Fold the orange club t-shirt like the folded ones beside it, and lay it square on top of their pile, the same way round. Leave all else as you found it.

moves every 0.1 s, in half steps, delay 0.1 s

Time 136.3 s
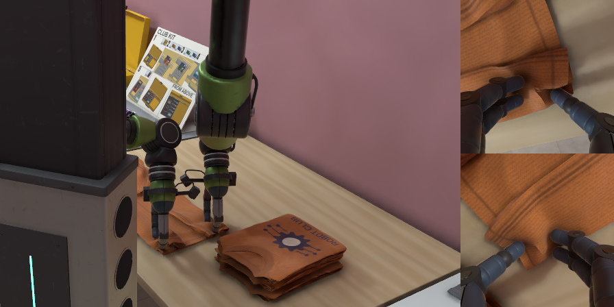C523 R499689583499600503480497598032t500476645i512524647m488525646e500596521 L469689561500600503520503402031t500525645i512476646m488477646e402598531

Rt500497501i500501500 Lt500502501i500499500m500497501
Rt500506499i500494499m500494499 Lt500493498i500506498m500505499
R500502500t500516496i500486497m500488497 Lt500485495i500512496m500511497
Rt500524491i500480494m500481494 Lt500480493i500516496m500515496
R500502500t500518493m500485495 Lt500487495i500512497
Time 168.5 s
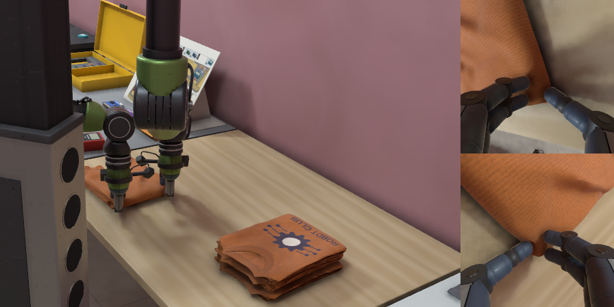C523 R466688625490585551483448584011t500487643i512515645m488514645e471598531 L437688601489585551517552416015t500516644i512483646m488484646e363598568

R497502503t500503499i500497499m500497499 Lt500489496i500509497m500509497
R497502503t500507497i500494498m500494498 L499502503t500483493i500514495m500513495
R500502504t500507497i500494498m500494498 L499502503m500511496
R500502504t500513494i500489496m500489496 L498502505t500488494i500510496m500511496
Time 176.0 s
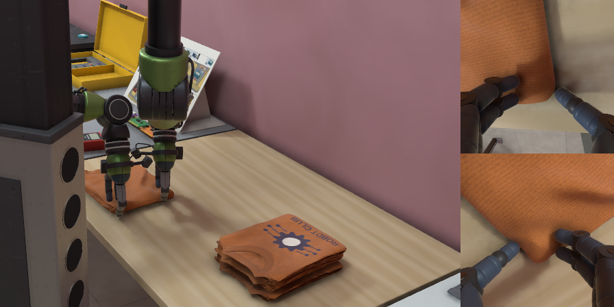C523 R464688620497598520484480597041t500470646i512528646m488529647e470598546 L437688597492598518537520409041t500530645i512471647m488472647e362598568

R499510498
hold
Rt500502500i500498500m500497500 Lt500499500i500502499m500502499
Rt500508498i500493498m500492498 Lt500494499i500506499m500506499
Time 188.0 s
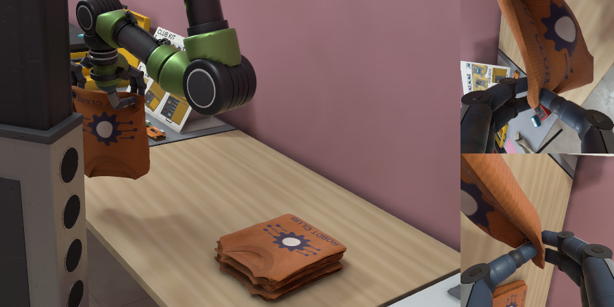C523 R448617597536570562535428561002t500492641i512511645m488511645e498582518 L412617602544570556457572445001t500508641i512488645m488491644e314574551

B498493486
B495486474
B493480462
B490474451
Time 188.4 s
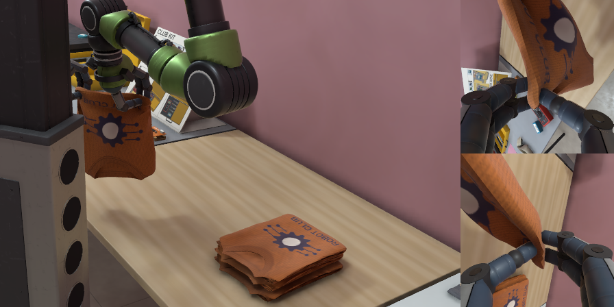C523 R453617594539570560538428559002t500492641i512511645m488511645e500582514 L417618600547570554454572447001t500508641i512488645m488491644e317574553

B489470441
B487465433
B485463426
B484460422
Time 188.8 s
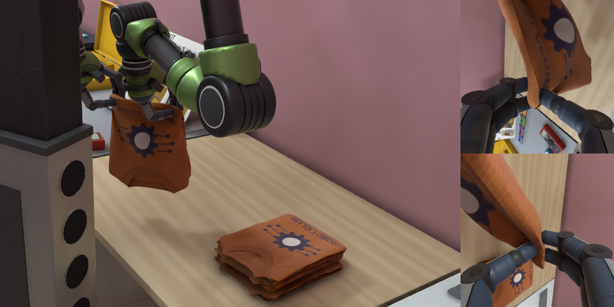C523 R475617577549570552548429551002t500492641i512511645m488511645e506582492 L441618590555570545446571456001t500508641i512488645m488491643e332574561

B483459419
B483458418
B483459419
B484461422
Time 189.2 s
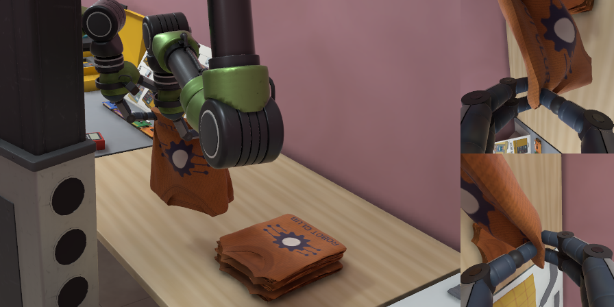C523 R497617550559570540558429539002t500492641i512511645m488511645e507582461 L467618570564570531437571470001t500508641i512488645m488491643e354574567

B485463427
B487467434
B489471442
B491476451
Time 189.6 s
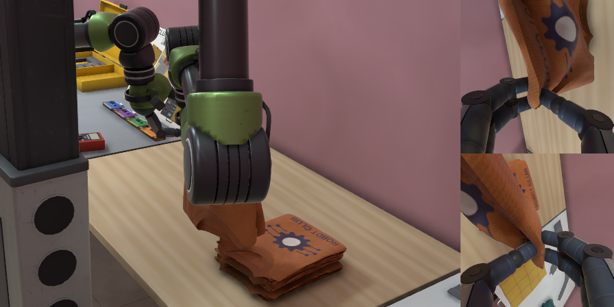C523 R511617522566570527565429526002t500492641i512511645m488511645e502582432 L485617548569570518432571483001t500508641i512488645m488492643e375574569

B493480462
B496487474
B498493487
hold
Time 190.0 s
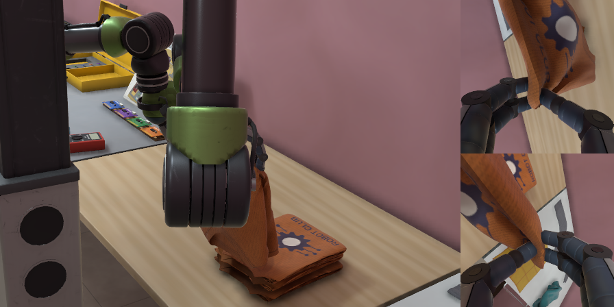C523 R515617508569570520567428519002t500492641i512511645m488511645e497582417 L492617536571570511431571490001t500508641i512488645m488492643e386574568

hold
hold
hold
hold
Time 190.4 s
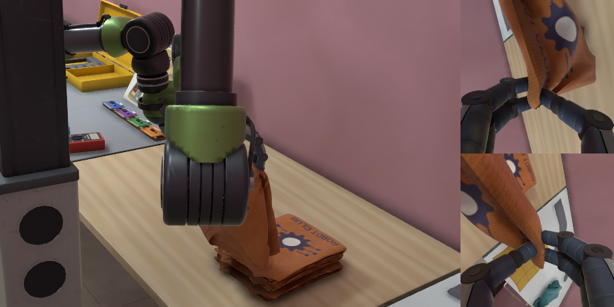C523 R515617509569570520567428520002t500492641i512511645m488511645e497582417 L492618537571570510431572490001t500508641i512488645m488492643e387574568

hold
hold
hold
hold
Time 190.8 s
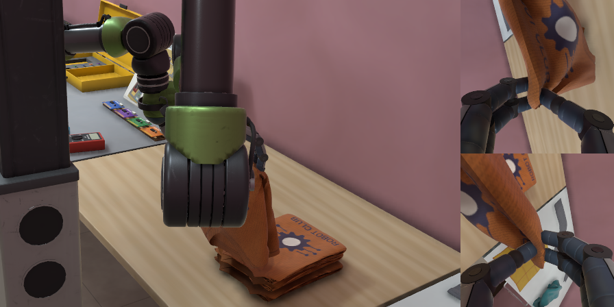C523 R515617508569570520567428519002t500492641i512511645m488511645e497582417 L492617536571570510431572490001t500508641i512488645m488492643e387574568

hold
hold
hold
hold
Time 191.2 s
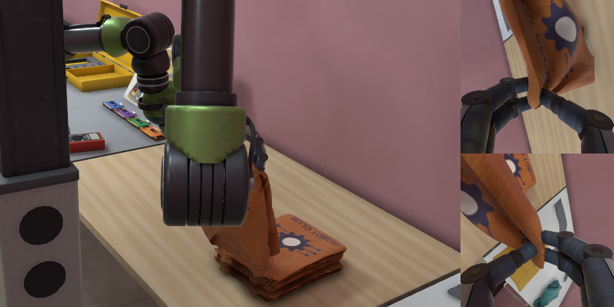C523 R515617508569570520567428520002t500492641i512511645m488511645e497582417 L492617537571570510431572490001t500508641i512488645m488492643e387574568

hold
hold
hold
hold
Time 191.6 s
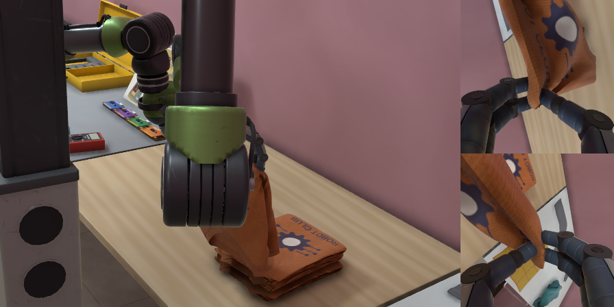C523 R515617508569570520567428520002t500492641i512511645m488511645e497582417 L492617537571570510431572490001t500508641i512488645m488492643e387574568

R500502500 L500502500
R502506501499500502500 L503506499499500502500
R506512501498498504500 L504512500
R510518502 L506518501500498504500
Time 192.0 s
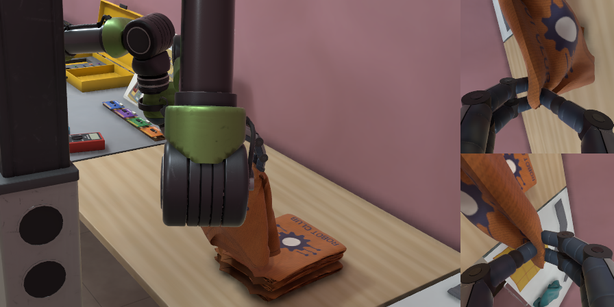C523 R515618509568570520567429520002t500492641i512511645m488511645e497582417 L492618537571570510431571490001t500508641i512488645m488492643e387574568

R514524504499498506500 L510524502499498506500
R517528506498498508500 L514528504498496508500
R522530510498496510500 L516530508498496510500
R525532514498496510500 L519530511498496510500
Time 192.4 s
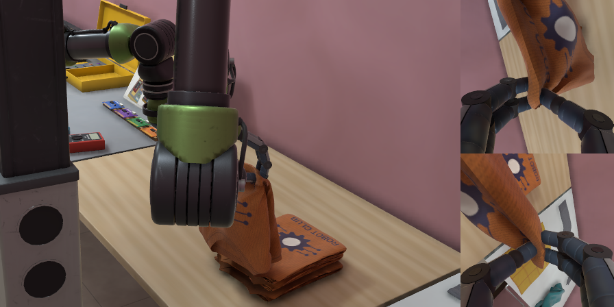C523 R517622509566573520570431521002t500492641i512511645m488511645e494582417 L494622537568572511428569488001t500508641i512488645m488492643e388576565

R529530518498498508500 L524528515498498510500
R532528521497500507500 L528526520
R535522525497500505500 L533524524499500506500
R538520528497500505500 L536522528499500506500
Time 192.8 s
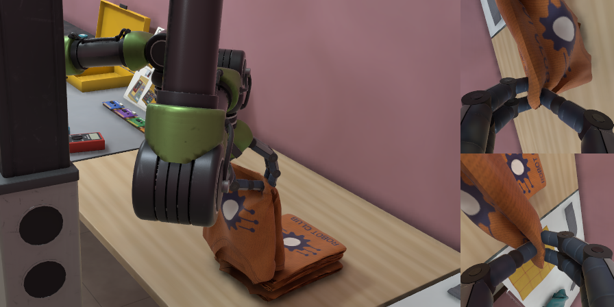C523 R522627512562576520572435523002t500492641i512511645m488511645e490584420 L498627540564576511425565487001t500508641i512488645m488492643e392579558

R539518529 L539518531
R539518531500500504500 L540518532500500504500
R539520529498500504500 L540518532500500504500
R539520529499500506500 L539520531499500506500i500521490
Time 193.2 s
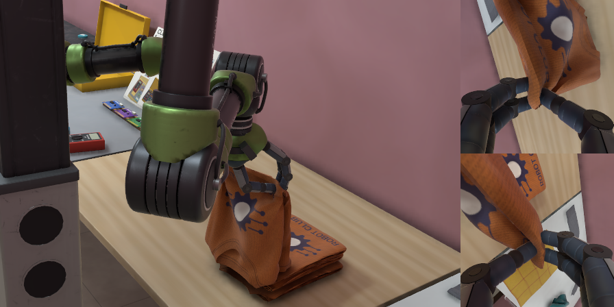C523 R528630517560578519574437524002t500492641i512511645m488511645e487586427 L504630544562578511424563486001t500508641i512488645m488492643e397582551

R538522527497500505500 L535522529498500508500
R536524528498500508500 L534524527498500508500
R532528526498500510500 L534528527500500509500
R533530524498500510500 L532530526499500511500
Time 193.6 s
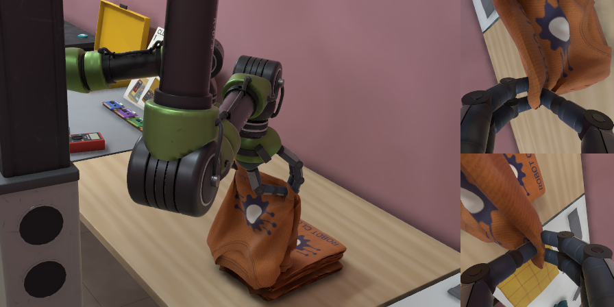C523 R534634522557580518576440525002t500492641i512511645m488511645e487588434 L510634549559580510421560486001t500508641i512488645m488492643e404585547

R531530523498500510500 L530532525499500511500
R532532521498500510500 L531532523499500511500
R529534522498500510500 L529534522499500511500t500478487
R529534522496500509500 L529534522499500511500
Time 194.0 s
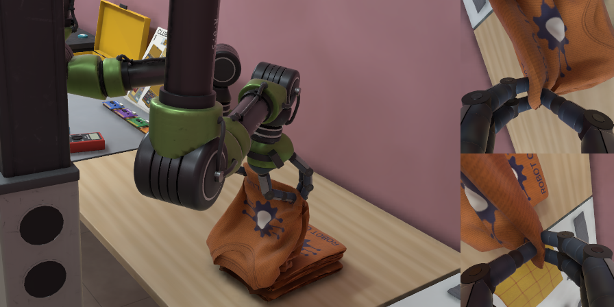C523 R539639526552584517579445526002t500492641i512511645m488511644e488589441 L515639553554583509418555486001t500508641i512488645m488492643e413587545

R529536522495500511500 L528534522498500510500m500517492
R529536522495500511500 L528534522498500510500
R530536521497500512500 L528536522497500512500
R528536520498500510500 L529536522499500513500
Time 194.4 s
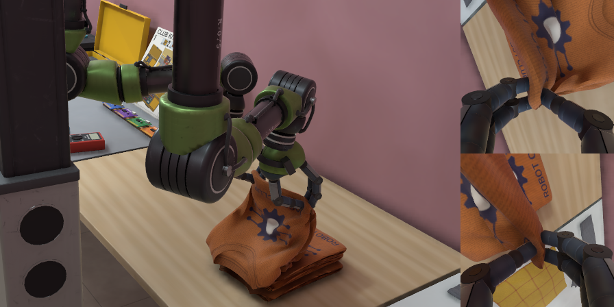C523 R544645529547587515583451527002t500492641i512511645m488510644e491590449 L520645557549587508415550485001t500508641i512488645m488492643e421589545

R530534521498500510500 L529536522499500511500
R530534521498500510500 L529534522499500511500
R529534522497500512500 L528534522499500513500m500517492
R529534522497502512500 L528534522499500513500
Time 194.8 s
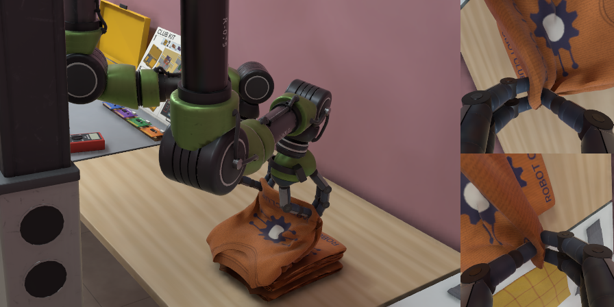C523 R549651533542590514585456528002t500492641i512511645m488510644e495590456 L525651560544590508412544484001t500508641i512488645m488492643e430590546

R529534522496500514500 L529534522498500514500
R530534521496500514500 L529534522498502514500i500521490
R529534522496500514500 L529534522498500514500
R529534522496500514500 L528534524499500513500
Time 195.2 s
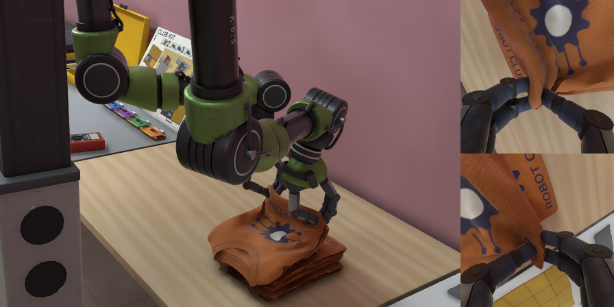C523 R554657537535593512588463529002t500492641i512511645m488510644e500589463 L530657564537593506409537484001t500508641i512488645m488492643e440589547

R529532522496500514500 L528532524499500513500
R529532522496500514500 L528532524498500514500
R531530523496500514500 L529532522498500514500
R531530523496500514500 L531530523498500514500
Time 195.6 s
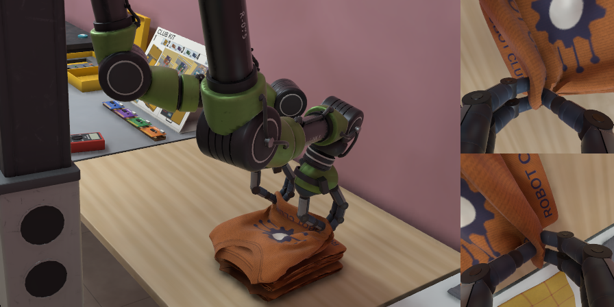C523 R558663540528595509591470530002t500492641i512511645m488510644e507587472 L535663568530595505406530483001t500508641i512489645m488492643e450588550

R534530522496500514500 L531530523497500516500
R532528521495502515500 L531528523497500516500
R530524521495500515500 L529524522497500516500m500517492
R528520520495500515500t500522487 L527520519497500516500
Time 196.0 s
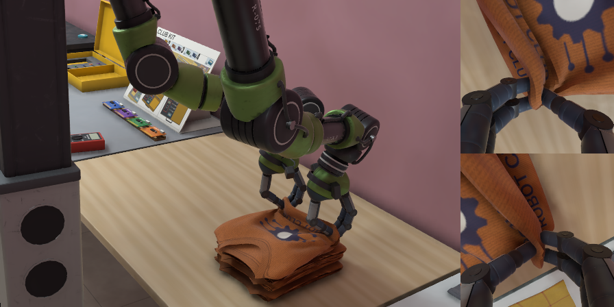C523 R563668544521598506593478530002t500492641i512511645m488510644e515583481 L540668572521598504404521483000t500508641i512489645m488492643e463585553

R524516515496500514500 L523516517498500514500
R518512513497500512500 L517514515499500513500
R513508510498500508500 L513510510
R508504506 L506506507499502506500
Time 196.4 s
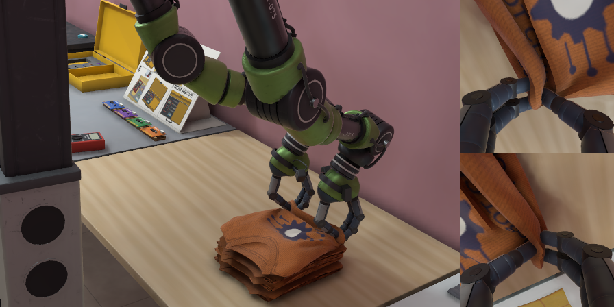C523 R567671547513599504594486531002t500491641i512511645m488510644e525576490 L544671575513599502402514482000t500508641i512489645m488493643e475580556

R504502502 L503502503
R500500500499500502500
L500498500500500500500
hold
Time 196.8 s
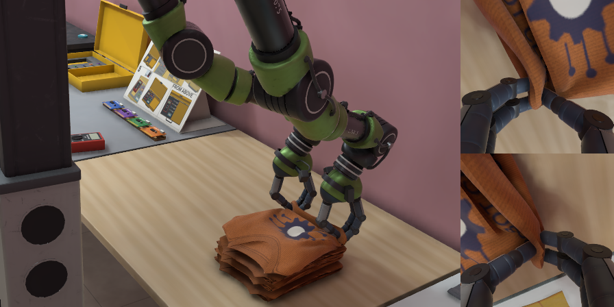C523 R568671548511599504594488531002t500491641i512511645m488510644e528573493 L545671575511599502402512483000t500508641i512489645m488493643e479578558

hold
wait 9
R501498498t500520489i500482491m500482492 Lt500480488i500519491m500515493
R503498499t500509497i500491497m500492497 L500500500t500491496i500509496m500505498
R504498500t500495503i500502501m500503501 L502498501t500505502i500498501m500494502
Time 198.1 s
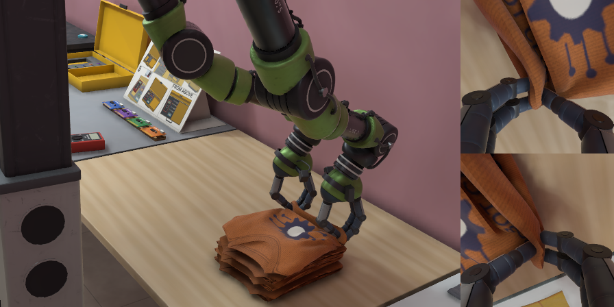C523 R568671548511599503594488531002t500491641i512511645m488510644e528573494 L545671575512599502402512483001t500508641i512489645m488493643e479578558

R504498500t500489504i500508502m500508502 Lt500511504i500493502m500489503
R504496500t500489503i500508501m500509502 L504496502t500512504i500493502m500488503
R503496499t500489503i500508501m500509502 L504496500t500512503i500493501m500490502
R503496499t500492502i500504501m500504501 Lt500509502i500496501m500496501
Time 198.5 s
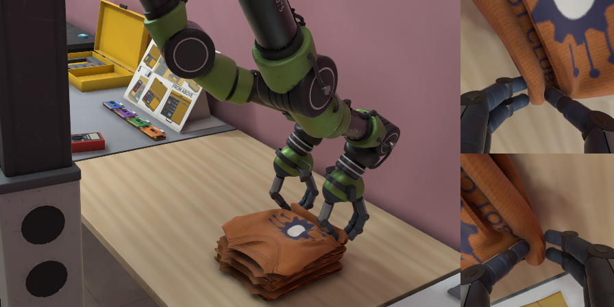C523 R569671548511599503594488531019t500482645i512518646m488517646e529572494 L545671575511599502402512483019t500518645i512482647m488482646e480577558

R503496499t500492501i500502500m500502500 L503496499t500508501i500498500m500498500
R502496501 L503496499
R502496501t500495500i500502500m500502500 L504496500t500505500i500499500m500498500
R502496501 L504496500t500502500
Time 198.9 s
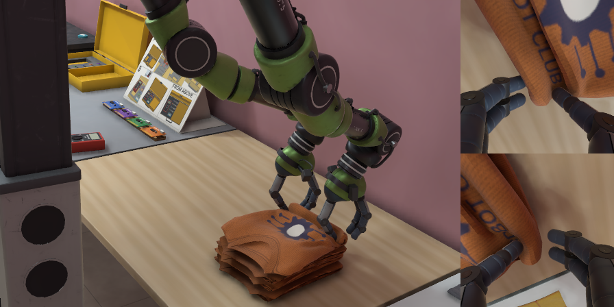C523 R570671548511599503594488531029t500474646i512520647m488520647e530571495 L546671576512599502402512483030t500526646i512479647m488479647e480577558

R503496499t500497500i500502500m500502500 L504498500t500502500i500498500m500498500
R503496499t500499500i500502500m500502500 L503498499
R503496499t500498500i500502500m500502500 L503496499t500501500i500497500m500498500
R503496499t500499500i500502500m500502500 L503496499t500500499
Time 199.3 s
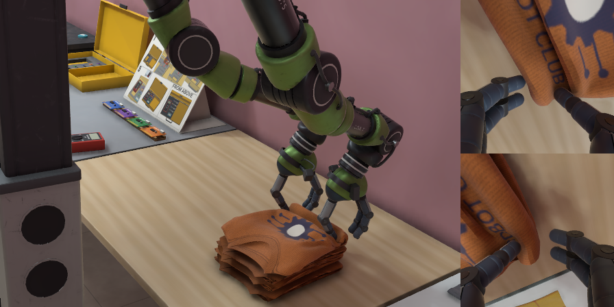C523 R571671549511599503594488531034t500472646i512523647m488523647e531571495 L547671576512599502402512483034t500528646i512478647m488477647e482576558

R504496500i500502500m500502500 L503496499t500500499i500497500m500498500
Rt500500499 L504496500t500499499
R502496501 Lt500498500
Rt500501499
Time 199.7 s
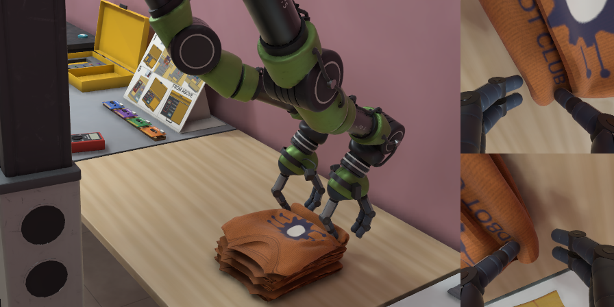C523 R571670549511599503594488531036t500471646i512525647m488525647e532570496 L548670576512599502402512483036t500528645i512475647m488475647e483575558

Rt500502500
hold
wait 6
R497496497
hold
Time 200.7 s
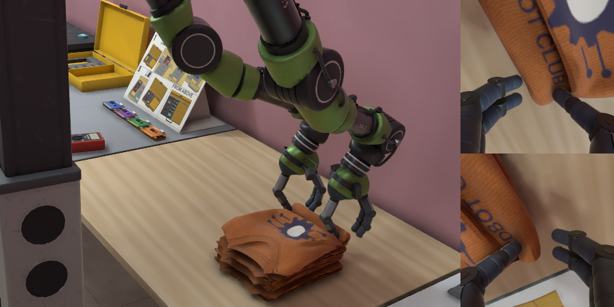C523 R572670549511599503594488531035t500473645i512525647m488525647e532570496 L548670576512599502402512483035t500527646i512474647m488475647e483575559

R497498497
hold
hold
R498494499 L498494499
R498488499501500498500 L500490500501500498500
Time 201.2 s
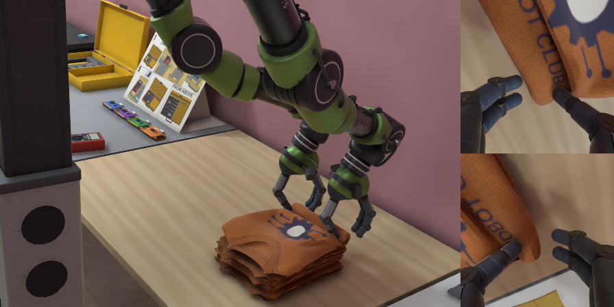C523 R572670549511599503594488531035t500473645i512525647m488525647e532570496 L548670576512599502402512483035t500527646i512474647m488475647e483575559

R500482500502500496500 L500482500502500496500
R500476500503500495500 L499476502503500495500
R500470500503500495500 L499472502503500495500
R500468500503500495500 L499470502503500495500
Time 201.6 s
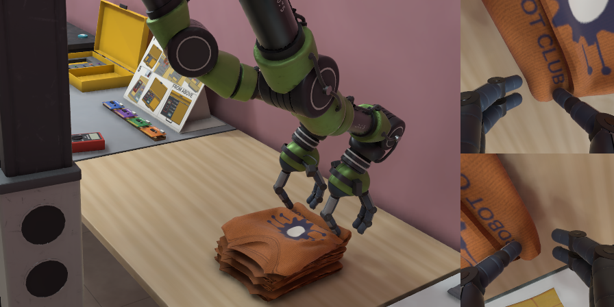C523 R572668549513599504594486531035t500473645i512525647m488525647e530572494 L548668576513599502402514483034t500526646i512474647m488475647e481576558

R502466501503500493500 L501468503502500492500
R503468499502500490500 L501468503502500490500
R504468500503500488500 L500468504501500489500
R503468497503500488500 L499468506501500487500
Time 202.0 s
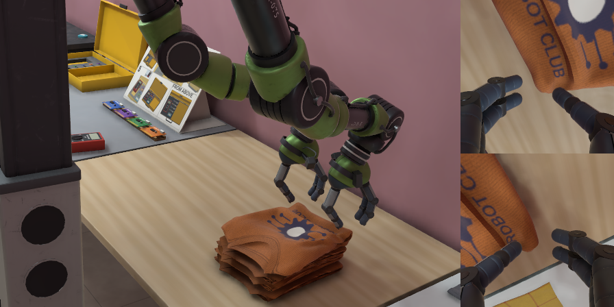C523 R573663549517598506594482531035t500473645i512525647m488525647e526575490 L549663577518598504403518483034t500526646i512474647m488475647e477579557

R506468496503500488500 L497468507501500487500
R507468494503500488500 L496468509503500488500
R508470493503502488500 L495470511503500488500
R509472491505502489500 L495472511502500490500
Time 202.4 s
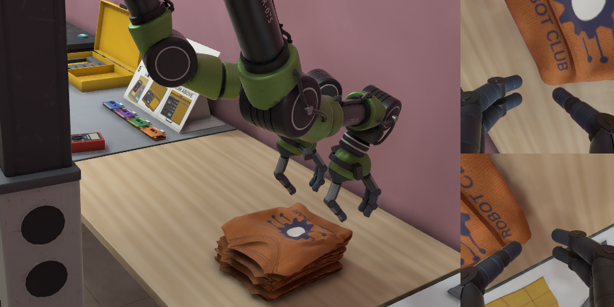C523 R574658549523597507592476530035t500473645i512525647m488525647e523578487 L549658578524597504404524483034t500526646i512474647m488475647e471582556

R508476493504500491500 L495476511502500492500
R505482494 L495482506501500494500
R503488497 L496488505
hold
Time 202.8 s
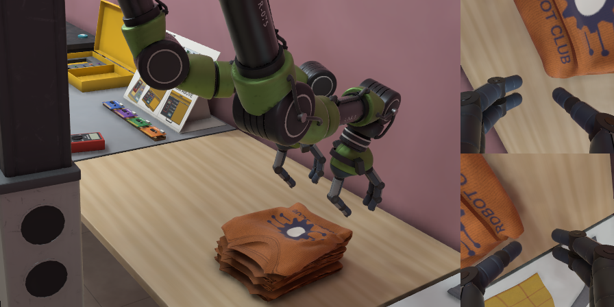C523 R575654548528596509591471530035t500473645i512525647m488525647e520580484 L548654580528596505406529484034t500526646i512474647m488475647e467583556

L500498500501500498500
hold
hold
hold
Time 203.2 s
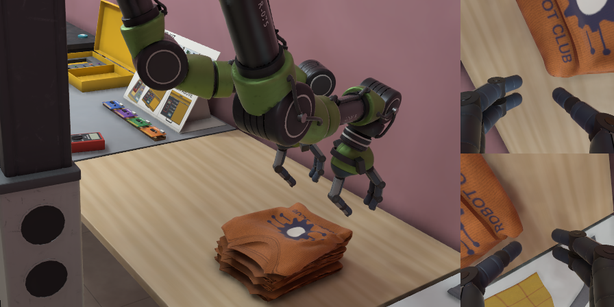C523 R576654548528596509591471530035t500473645i512525647m488525647e520580484 L549654580529595505406530484034t500526646i512474647m488475647e466583556

L496498498
hold
R494500495 L494498495
R486500491 L487498490500498500500
R475500482501502498500 L477500483500496500500
R465500475 L467500476500494500500
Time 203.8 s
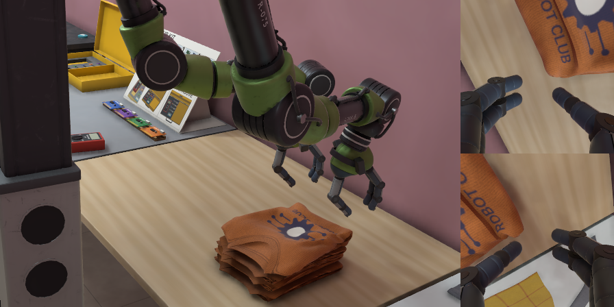C523 R575654548528596509591471530035t500473645i512525647m488525647e520581483 L548654580529595505406530484034t500526646i512474647m488475647e466584555

R457502469 L459502470501492498500
R450506466499502497500 L454504466501492498500
R446508464 L451506462501490498500
R446510464 L451508462499490497500
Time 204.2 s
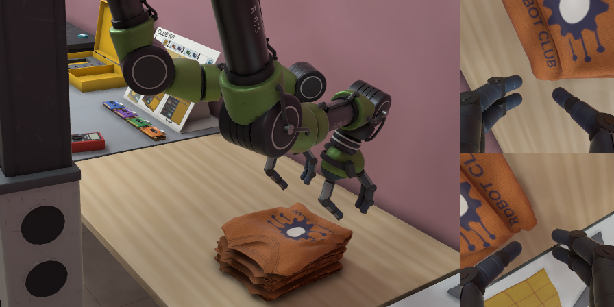C523 R569654544529595509591470529035t500473645i512525647m488525647e514584478 L543654576529595507407530480034t500526646i512474647m488475647e459586553

R448510465501502498500 L451510462499490497500
R448512465 L451512464498490499500
R447512467 L451512462500492500500
R447514467 L453512463499494502500
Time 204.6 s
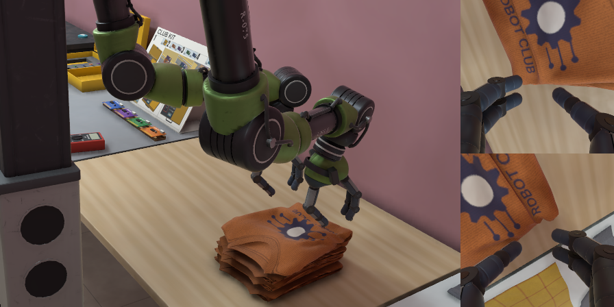C523 R561656538530595509591469528035t500473645i512525647m488525647e507587470 L535656570530595508408531475034t500526646i512474647m488475647e450588550

R450514466498500504500 L453514463498496504500
R450518466497500505500 L455516464497498507500
R451520468497500507500 L455520464498500508500
R451524468498500510500 L455522464498500510500
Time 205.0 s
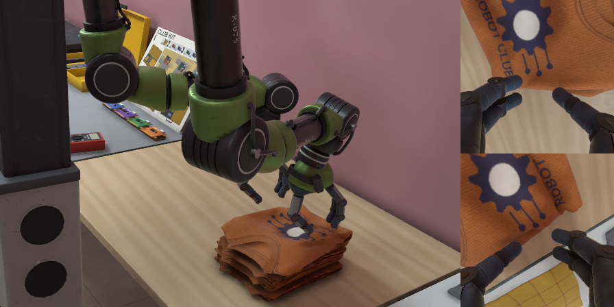C523 R553659533529595509591470528035t500473645i512525647m488525647e502589464 L528658564528596508409530472034t500526646i512474647m488475647e444589548

R454522470498500510500 L459524465498500508500
R457522474498500508500 L462522467497500507500
R466518478497500505500 L470518475497500505500
R474514484 L478512481
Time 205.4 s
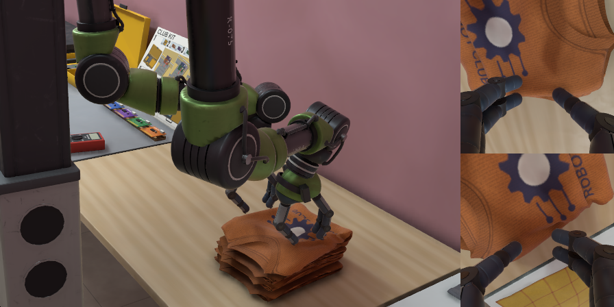C523 R546662528524597507593475528035t500473645i512525647m488525647e498589460 L521662558524597508407525472034t500526646i512474647m488475647e440589547

hold
L494504495499500502500
hold
hold
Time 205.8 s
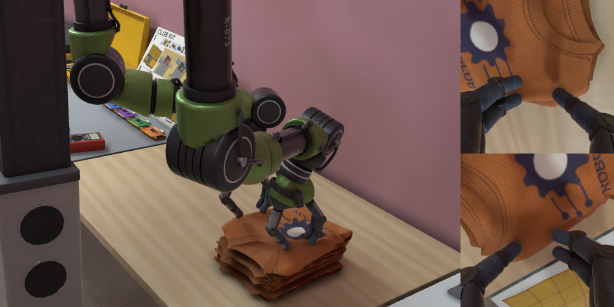C523 R543664526523597506593476528035t500473645i512525647m488525647e497589458 L518664556522597507407523472034t500526646i512474647m488475647e438590547

hold
hold
R498504499501500503500 L498504499
R498510499500500504500 L498510499499500502500
R498516499498500508500 L498518499
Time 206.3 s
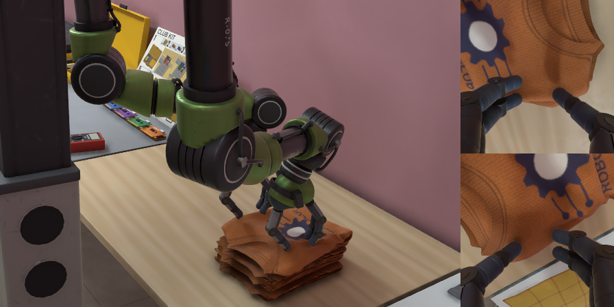C523 R542664526523597506593477528035t500473645i512525647m488525647e497589458 L518664556522597506407523471034t500526646i512474647m488475647e438590547

R500518500498500508500 L500522500500500504500
R501520498498500510500 L500524500500500504500
R500520500498500508500 L501524498499500506500
R499518497498500508500 L499522497
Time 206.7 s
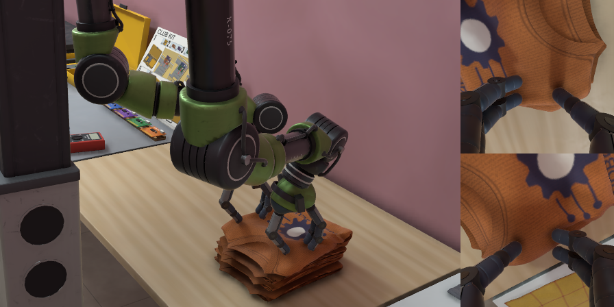C523 R542667526518598506594481528035t500473645i512525647m488525647e499589460 L518667556520598506406521471034t500526646i512474647m488475647e440589547

R498516499497500505500 L499520497498500504500
R497510497498500504500 L496514498
R495506496 L496508498
R492502494 L495502497
